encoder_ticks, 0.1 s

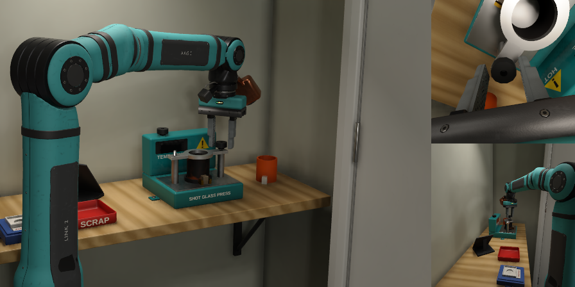R joints 16 -3 99 1 84 -17, 610 -156 134, 0 1 -100, -2 100 1, 39. Camera -1045 -707 573, 92 31 -25, 33 -94 2
2231,2019,3174,2055,2998,1850,39

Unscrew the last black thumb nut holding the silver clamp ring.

2229,2019,3174,2051,2996,2226,39
